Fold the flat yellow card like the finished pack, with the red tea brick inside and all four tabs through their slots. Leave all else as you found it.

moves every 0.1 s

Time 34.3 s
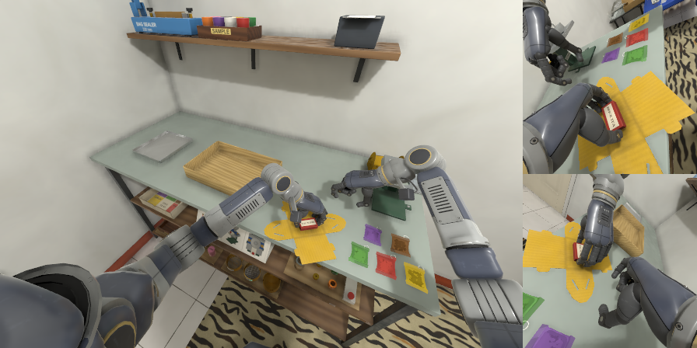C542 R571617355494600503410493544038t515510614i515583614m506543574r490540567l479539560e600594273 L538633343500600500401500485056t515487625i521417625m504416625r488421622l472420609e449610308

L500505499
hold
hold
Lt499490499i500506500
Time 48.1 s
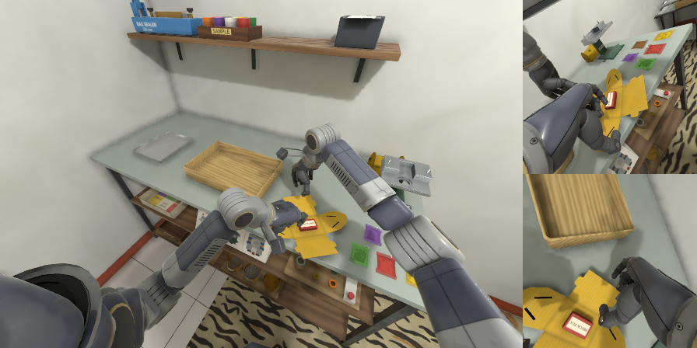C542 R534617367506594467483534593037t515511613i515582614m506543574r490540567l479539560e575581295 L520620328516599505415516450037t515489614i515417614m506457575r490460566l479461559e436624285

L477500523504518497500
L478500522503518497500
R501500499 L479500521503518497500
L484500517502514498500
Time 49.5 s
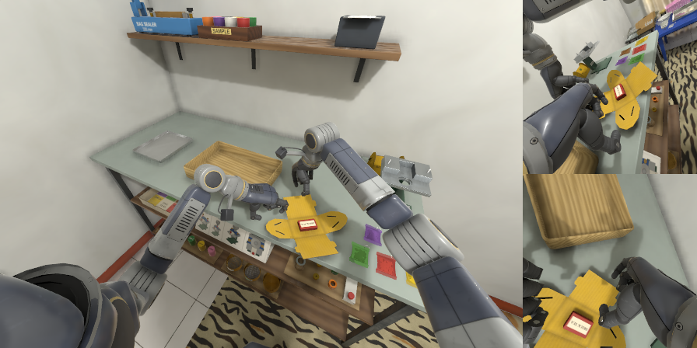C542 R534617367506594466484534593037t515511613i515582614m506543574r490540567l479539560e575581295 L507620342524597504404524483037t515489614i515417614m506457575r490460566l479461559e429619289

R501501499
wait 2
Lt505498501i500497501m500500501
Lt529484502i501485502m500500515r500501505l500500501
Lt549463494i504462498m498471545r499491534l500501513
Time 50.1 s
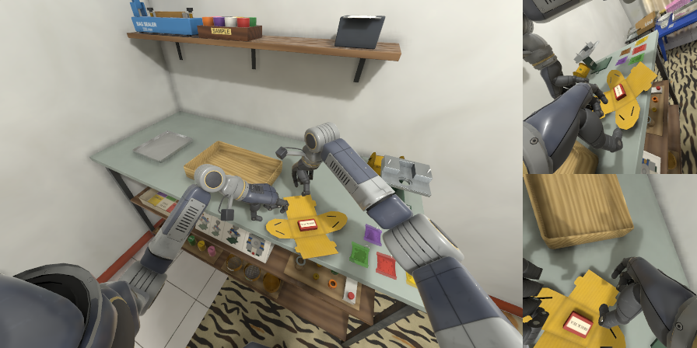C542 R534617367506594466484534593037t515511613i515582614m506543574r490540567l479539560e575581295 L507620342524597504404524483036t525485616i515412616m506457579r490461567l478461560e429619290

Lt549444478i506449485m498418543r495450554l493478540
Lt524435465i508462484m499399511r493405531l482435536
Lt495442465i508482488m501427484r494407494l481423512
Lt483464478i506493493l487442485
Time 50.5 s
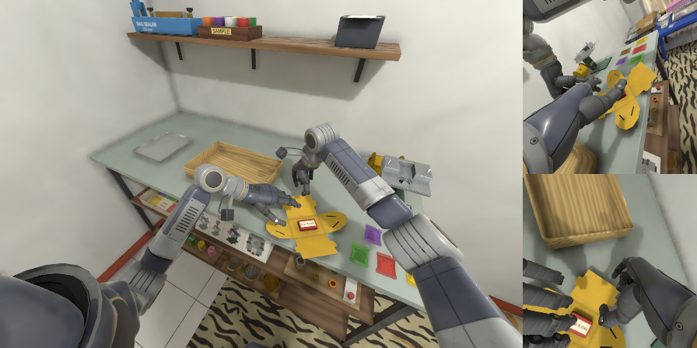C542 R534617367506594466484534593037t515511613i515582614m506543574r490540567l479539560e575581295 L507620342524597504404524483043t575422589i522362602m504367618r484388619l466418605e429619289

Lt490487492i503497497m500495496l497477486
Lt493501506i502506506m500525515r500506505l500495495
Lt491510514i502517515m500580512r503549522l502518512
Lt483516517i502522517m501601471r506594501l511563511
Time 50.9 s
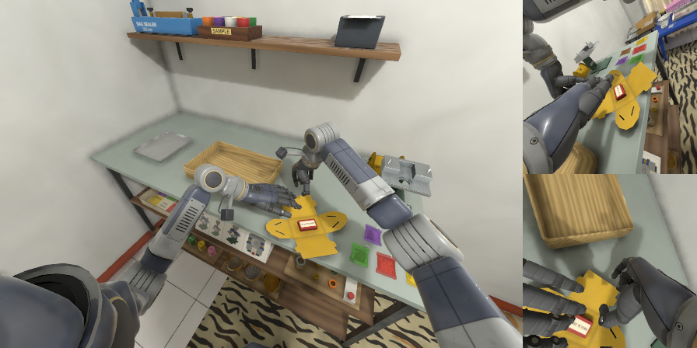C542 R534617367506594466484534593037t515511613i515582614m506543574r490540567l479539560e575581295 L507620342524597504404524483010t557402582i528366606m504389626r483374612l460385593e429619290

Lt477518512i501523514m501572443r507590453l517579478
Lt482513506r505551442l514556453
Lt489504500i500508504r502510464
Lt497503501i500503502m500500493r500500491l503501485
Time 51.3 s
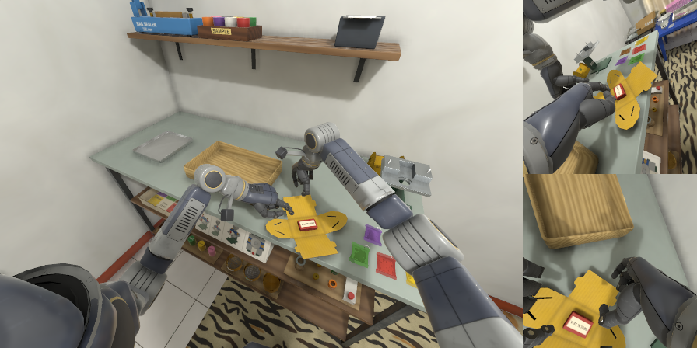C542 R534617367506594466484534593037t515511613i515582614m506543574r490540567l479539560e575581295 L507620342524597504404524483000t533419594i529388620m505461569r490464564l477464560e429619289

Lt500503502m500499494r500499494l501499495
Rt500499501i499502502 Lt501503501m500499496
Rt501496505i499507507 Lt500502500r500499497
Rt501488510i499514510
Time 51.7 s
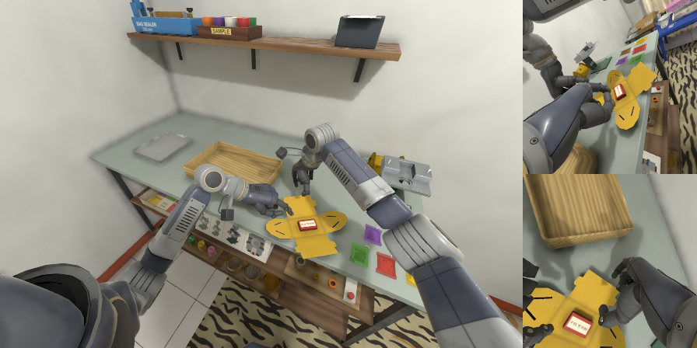C542 R534617367506594466484534593041t515509615i514586617m506543574r490540567l479539560e575581295 L507620342524597504404524483000t533422594i529390621m505460564r490463559l478463555e429619289

Rt500482509i501519507 Lt499500500
Rt499484504i501514502
Rt500491500
Rt499496499
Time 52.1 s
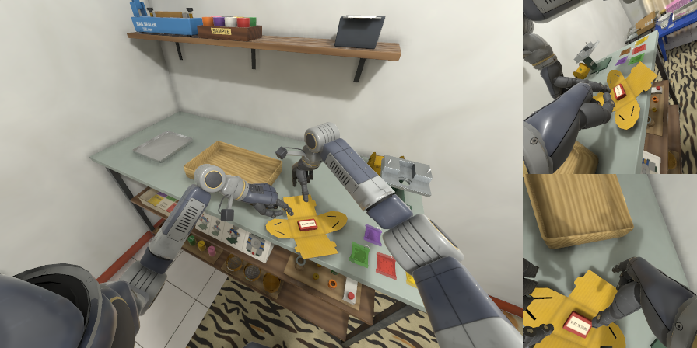C542 R534617367506594466484534593071t515489623i515605624m506543574r490540567l479539560e575581295 L507620342524597504404524483000t533422594i529390621m505460564r490462559l478463555e429619289

Rt500498499
hold
R501503499t500506501i500496501 L501505499
R501507498 L503514499501501500500
R502513497500501500500i500495501 L505525500
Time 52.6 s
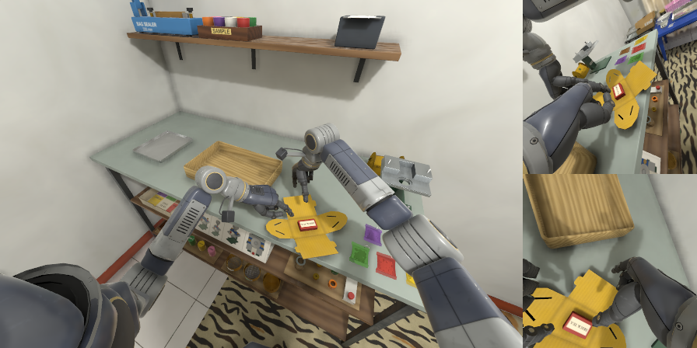C542 R534618367506594466484534593067t515491624i515603625m506543574r490540567l479539560e575582295 L508621342524597504404524483000t532422594i529390621m505460564r490462559l478463555e429620288

R502517496i500497501 L506535500500501500500
R502519495500501500500t500501500 L506537500
R502517494 L504531500e502505491
R502513492i500499500 L502522500
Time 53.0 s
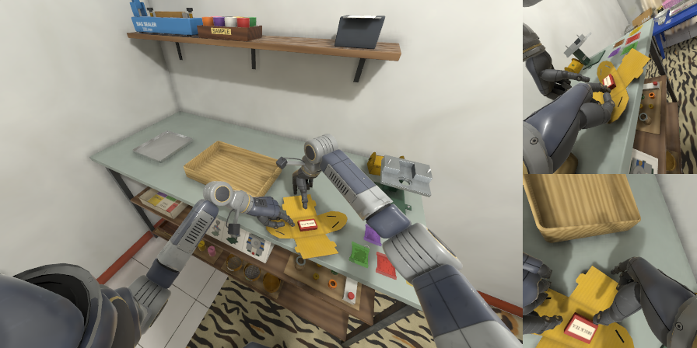C542 R535626365506594466485534593062t515495624i515599626m506543574r490540567l479539560e576586293 L510636342524597504404524485000t532422594i529390621m505460564r490462559l478463555e432624282

R501508491 L501513499
R501499490 L501507498
R502490490
R502484488501500501500 L501504499
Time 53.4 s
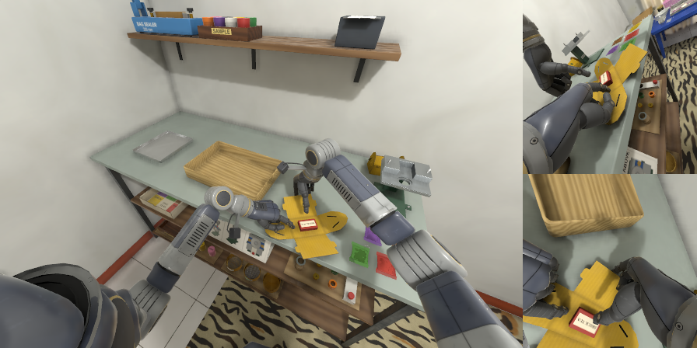C542 R535626361506594466485534593061t515495624i515599625m506543574r490540567l479539560e578588291 L510639343525597504404525485000t532422594i529388621m505460564r490462559l478463555e432625281

R503481484502500501500
R504483480503500501500e516501493 Li500503501
R504486476505500501500e519505488
R505490471507500501500i500498500 Li500504501
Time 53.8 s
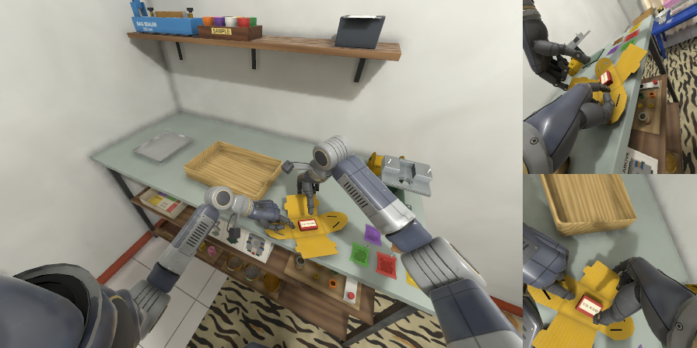C542 R536618354505596472485529595062t515495624i515600625m506543574r490540567l479539560e585590287 L510640343525597504405526485000t532422594i529388621m505460564r490462559l478463555e432625281

R505495469507500501500 Li499504501
R505499469507500501500
R505502470508500501500 Li499504502
R505505472508500501500
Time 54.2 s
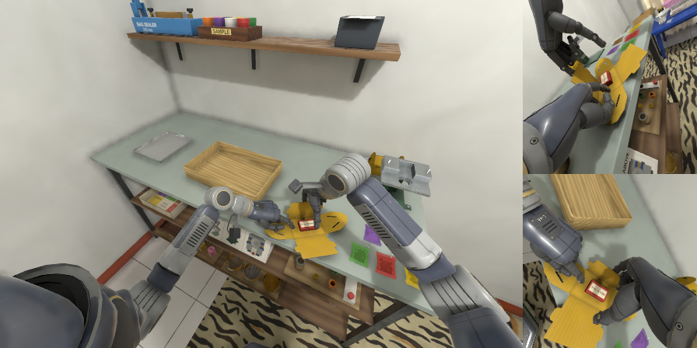C542 R538617341503599484485516598061t515495624i515598625m506543574r490540567l479539560e592599277 L511640343525597504405526484000t532422594i529389620m505460564r490462559l478463555e432625281

R504507476506500501500 Li500505502
R502504486504500501500i500499501
R501499497502499501500
R499493506503500500500
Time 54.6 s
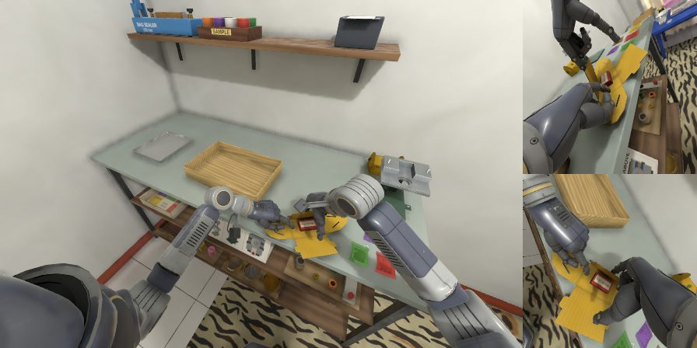C542 R539618335501600491484509598061t515495624i515599626m506543574r490540567l479539560e594605270 L511640343525597504405526484000t532422594i529389621m505460564r490462559l478463555e432625281

R498486512506500501500e502490509
R499488504509500501500 Li499505502
R503497487513500502500
R506509470515500503500i500500499
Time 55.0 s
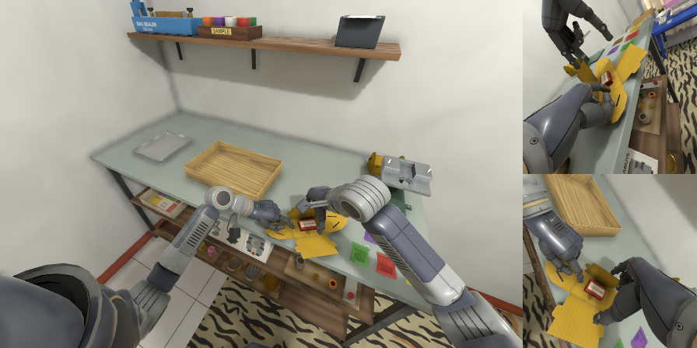C542 R539614336500600505484496599061t515495624i515598626m506543574r490540567l479539560e596606266 L511639343526597504405526485000t532422594i529389621m505460564r490462559l478463555e432625281

R507519460515500502500 L500503498i499506502
R505521463513500502500e489537429
R503517473510500502500i500501500
R502511485505500501500
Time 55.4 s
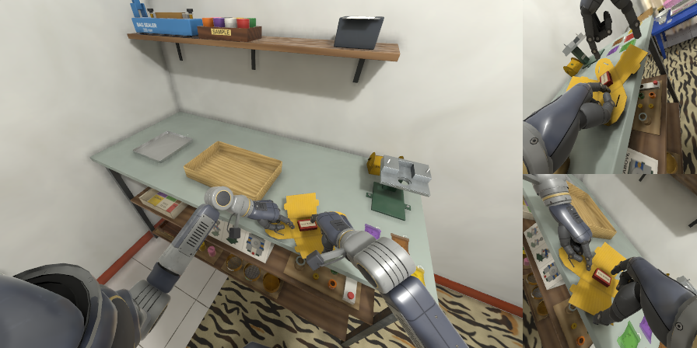C542 R541621323496597524485475596061t515495624i515598625m506543574r490540567l479539560e591622238 L510640343525597504405526484000t532422594i528390621m505460564r490462559l478463555e432625281

R501505494502500500500 Li500505502
hold
hold
Li500506503
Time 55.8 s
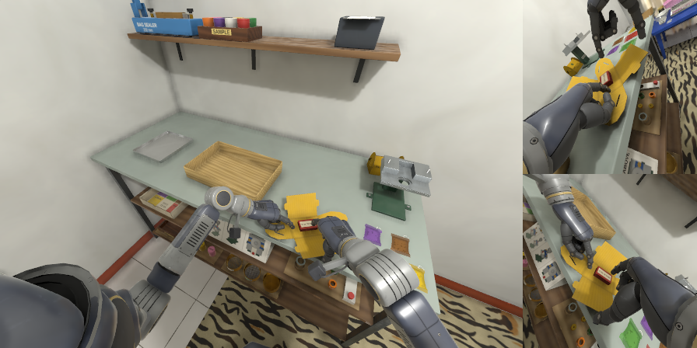C542 R542622322496596526485474595061t515495624i515599625m506543574r490540567l479539560e590624233 L511640343525597504405526484000t532422594i529389621m505460564r490462559l478463555e432625281

hold
R500502499t500497500i500503500
R500505501t500494499i500506499 Li499507502
R500509504
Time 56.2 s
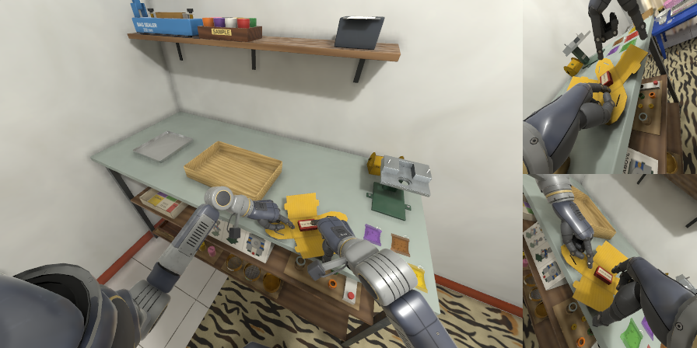C542 R542623322496596526485474595068t515491624i515603624m506543574r490540567l479539560e590624233 L511639343526597504405526484000t532422594i529390622m505460564r490462559l478463555e432625281

R499513506
R498516507t500499500 Li500505501
R499514508500501500500 Li500506502
R499508508 Li500506502
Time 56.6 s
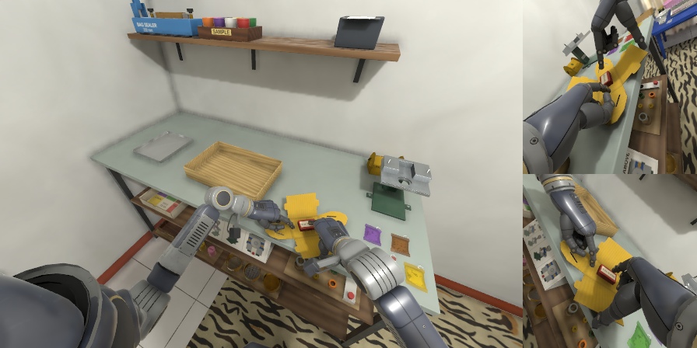C542 R541628325496597526485474595070t515489623i515604624m506543574r490540567l479539560e588625233 L511640343526597504405526484000t532422594i529390621m505460564r490462559l478463555e432625281

R499499508
R499489509
R498484511
R498482514t500504501
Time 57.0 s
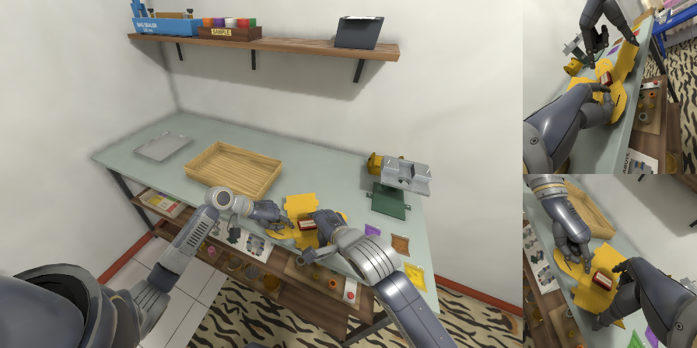C542 R540623330496597525486474596073t515486622i515604624m506543574r490540567l479539560e590623240 L511640343525597504405526484000t532422594i529390621m505460564r490462559l478463555e432625281

R497482518
R496484521t500505502
R496488524
R496491525t501504501
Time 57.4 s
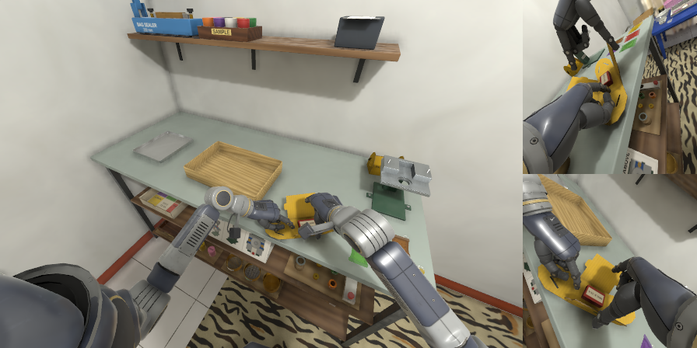C542 R539616340496597525486474596069t515490624i515604624m506543574r490540567l479539560e593616254 L511640343526597504405526484000t532422594i529390621m505460564r490462559l478463555e432625281

R496494526t501503501e503483527
R496497526
R497500523500500500500
R497503519499500500500t500499500
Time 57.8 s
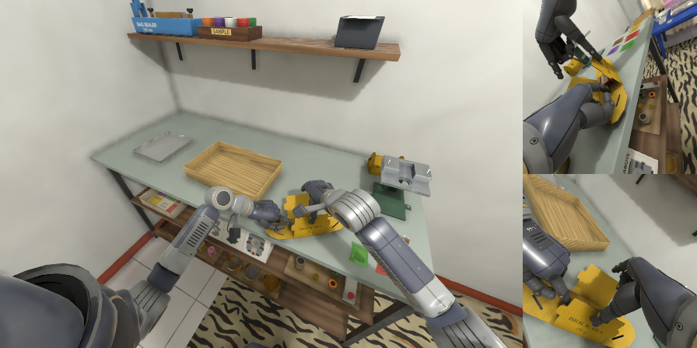C542 R537615350496597525486475596068t516491624i515604624m506543574r490540567l479539560e593610264 L511640343526597504405526484000t532422594i529390621m505460564r490462559l478463555e432625281

R498505514495500499500
R499507510491500498500
R499508506487500498500
R499509504484500498500t499500500 Li499507502
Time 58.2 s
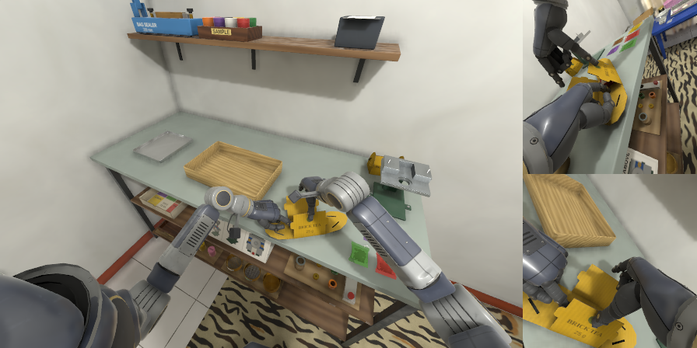C542 R537618354499599512485488598069t516490624i515604624m506543574r490540567l479539560e592605272 L511640343526597504405526484000t532422594i529390621m505460564r490462559l478463555e432625281

R499509503484500498500
R500508501486500498500
R500503497492500498500
R501500493
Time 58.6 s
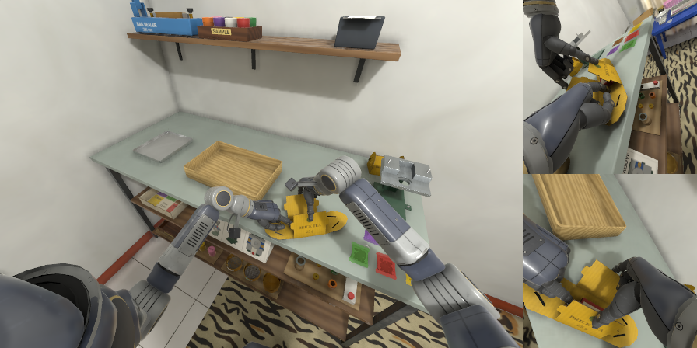C542 R537620354502600492485508599070t515489624i515604624m506543574r490540567l479539560e589599279 L511640343526597504405526484000t532422594i529390621m505460564r490462559l478463555e432625280

R502497489503500501500
R502496486505500501500e510506489
R502497488506500501500
R501499491504500501500
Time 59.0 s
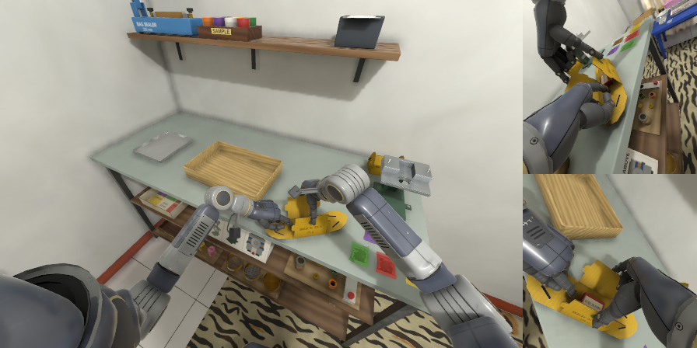C542 R537618350500600498485502599070t515490624i515605624m506543574r490540567l479539560e592601275 L511639343526597504405526484000t532422594i528390621m505460564r490462559l478463555e432625281

R501500495502500500500
hold
Li500506503
hold
Rt500504501i500496501
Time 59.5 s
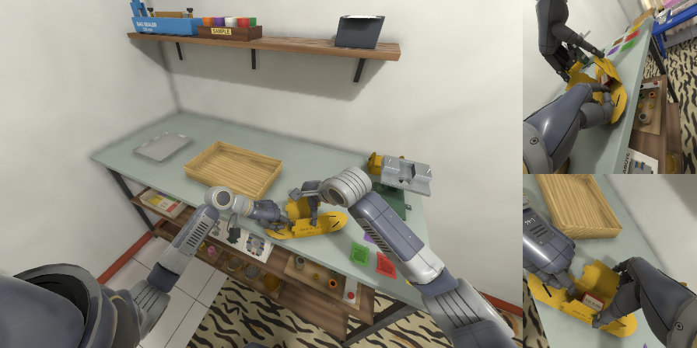C542 R538618349500600500485500599070t515490624i515605624m506543574r490540567l479539560e592602274 L511639343526597504405526484000t532422594i529390622m505460564r490462559l478463555e432625281

R500501498t500512501i500488501 Li500506502
R500501496t500513501i500488501 Li500505502
R501501493t500511500i500488500
R502501491t500509499i500488500
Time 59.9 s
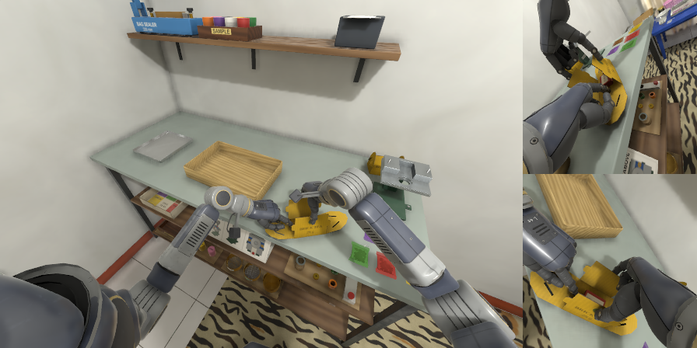C542 R538618347500600500485500599050t515503625i515591625m506543574r490540567l479539560e593603273 L511639343526597504405526484000t532422594i529390622m505460564r490462559l478463555e432625281

R502501491t500510499i500488500 Li500505501
R501501493t500511500i500488500
R500502495500499500500t500512500i500488500
R501503496t500510500i500488500 Li500506502
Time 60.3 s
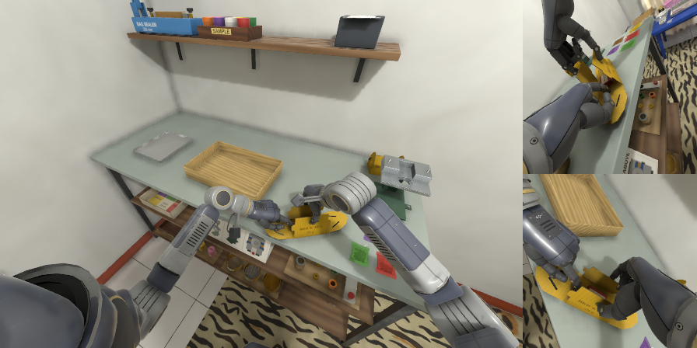C542 R538618344500600500485500599030t515515624i515576625m506543574r490540567l479539560e593604271 L510639343526597504405526484000t532422594i529390621m505460564r490462559l478463555e432625281

Rt500509500i500501500
R500501498t500509500 Li499507502
Rt501500500i500495499r500500499l500500499
Rt500504499i501485498m500500497r500500497l500500497
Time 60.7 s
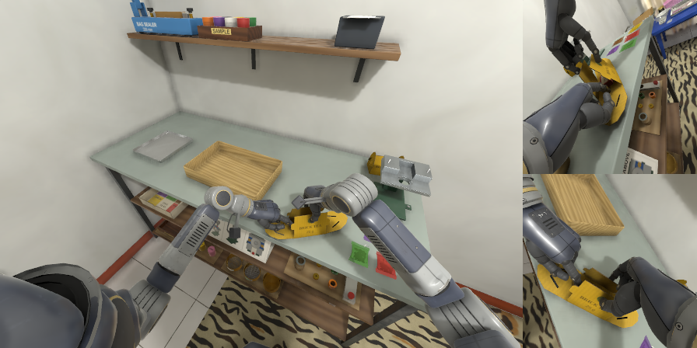C542 R538619344500600500484500599021t515524625i515575625m506543574r490540566l479539560e594605270 L511639343526597504405526484000t532422594i529390621m505460564r490462559l478463555e432625281

R500501499t501509497i502480496l501500497
Rt501510497m500500497r500500497
Rt501512497i501490498m500500497r500500497l501501497
Rt500509498m500500497r500500497
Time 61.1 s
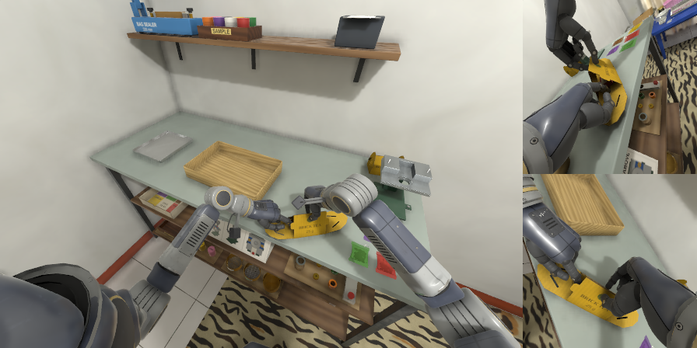C542 R538619344500600500484500599002t516532622i517556622m507543570r490540562l479539556e594605270 L511639343526597504405526484000t532422594i529390621m505460564r490462559l478463555e432625281

Ri500496500m500500497r500500497l500500498
Rt501507499i501494499m500500497r500500497l500500498 Li500507503
Rm500500497l500500498
Rt500504500i500496500m500500497r500501497l500501498
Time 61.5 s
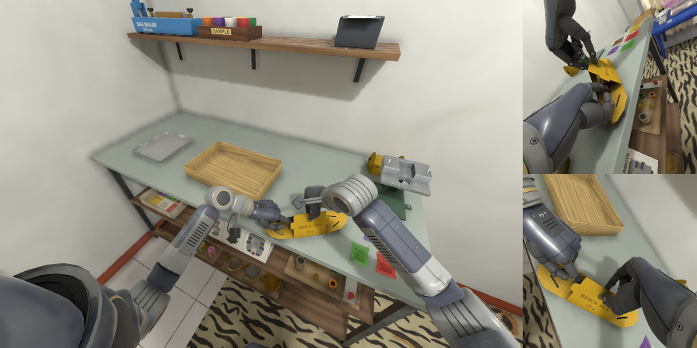C542 R538619344500600500484500599000t516534622i517554623m507543566r490540559l479540553e594605271 L511639343526597504405526484000t532422594i529390621m505460564r490462559l478463555e432625281

Rt500502500i500498500l500501498
Rt500501500i500499500r500500499l500500499
Rt500501500i500500499m500500501r500499501l500499501
Rt500500499i500501499
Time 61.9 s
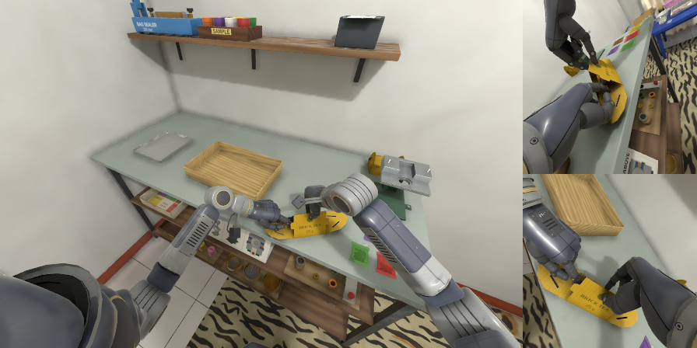C542 R538618344500600500484500599001t516533623i516555624m507543565r490540558l478540552e594605271 L511639343526597504405526484000t532422594i529390622m505460564r490462559l478463555e432625281

Rt500498500i500502500r500500501
Rt500497500i500503500
Rt500497500i500503500
Ri500503500
